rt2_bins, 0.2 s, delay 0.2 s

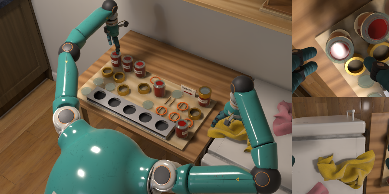R 373 -336 242, 0 1 -100, 0 100 1, 126, tips 0 -75 146, 12 74 147, -12 74 147. L 633 416 134, 0 0 -100, -57 -82 0, 66, tips 0 42 146, 12 -41 147, -12 -41 147. Base. Camera -513 -597 1383, 55 40 -73, 56 -83 -4

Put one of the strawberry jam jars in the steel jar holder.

0 128 128 128 128 128 128 0 128 128 128 128 128 128 128 128 128 128 128 128 128 128 128 122 128 128 128 128 128 128 128 128 128 128 128 128
